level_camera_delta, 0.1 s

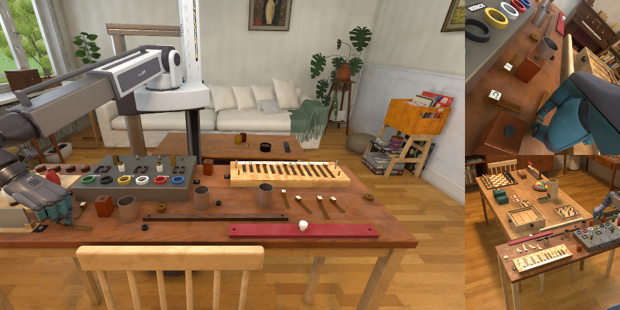R -426 403 442, 3 100 0, 99 -3 -15, 0, tips 15 40 121, 15 64 122, 7 33 79, -8 29 70, -16 30 60. Base. Camera 426, 1 44 90, 100 -2 0

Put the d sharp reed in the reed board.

R509467503500502500501t502513494i502487497m500499496r500499496l500501498 B500500500
